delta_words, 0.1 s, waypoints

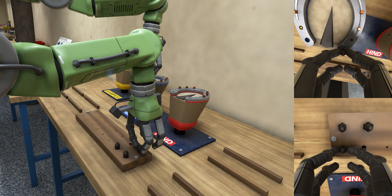R 13 303 486, 9 99 7, -60 0 80, 16, tips 18 -16 147, 18 17 147, -18 17 147, -18 -17 147. L 4 172 736, -7 99 -8, 76 0 -65, 10, tips 19 12 147, 18 -13 147, -18 -8 144, -18 10 145. Base. Camera 346, 2 33 94, 100 -6 0

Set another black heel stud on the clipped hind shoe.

R down 3 tipleft 1 close 16t500510497i500487496m500487496r500513496 L down 4 near 2 tipaway 0 close 10t500495498i500508497m500503499r500497499 B499500500
